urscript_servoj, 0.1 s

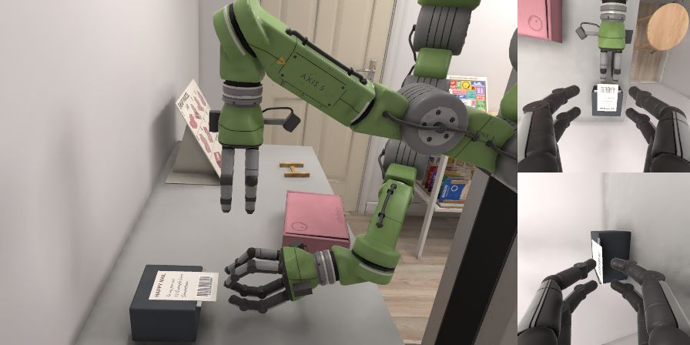R joints -61 22 14 41 81 70 76, 560 223 81, 96 -1 -26, -26 -1 -96, 20, tips 18 -18 147, 18 18 147, -18 18 146, -18 -18 146. L joints 1 9 85 24 104 165 14, 560 207 259, 0 0 -100, 0 100 0, 70, tips 19 43 147, 18 -43 147, -18 -44 146, -18 43 147. Torso joints 731. Base. Camera 561 772 543, -5 -92 -40, -100 3 6
servoj([-1.0621, 0.3908, 0.2440, 0.7226, 1.4159, 1.2242, 1.3225]) # right
rq_move(214) # right
set_thumb([0.018, -0.018, 0.147]) # right
set_index([0.018, 0.018, 0.147]) # right
set_middle([-0.018, 0.018, 0.146]) # right
set_ring([-0.018, -0.018, 0.146]) # right
servoj([0.0128, 0.1568, 1.4849, 0.4249, 1.8209, 2.8810, 0.2410]) # left
rq_move(112) # left
set_thumb([0.019, 0.043, 0.147]) # left
set_index([0.018, -0.043, 0.147]) # left
set_middle([-0.018, -0.044, 0.146]) # left
set_ring([-0.018, 0.043, 0.147]) # left
set_torso([0.731])
set_base([0.000, 0.000, 0.0000])

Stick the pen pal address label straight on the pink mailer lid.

servoj([-1.0200, 0.4648, 0.1923, 0.6610, 1.4040, 1.1558, 1.3842]) # right
rq_move(226) # right
set_thumb([0.018, -0.015, 0.146]) # right
set_index([0.018, 0.015, 0.146]) # right
set_middle([-0.018, 0.015, 0.146]) # right
set_ring([-0.018, -0.015, 0.146]) # right
servoj([0.0121, 0.1556, 1.4871, 0.4238, 1.8203, 2.8819, 0.2409]) # left
set_middle([-0.018, -0.044, 0.147]) # left
set_base([0.000, 0.000, 0.0001])
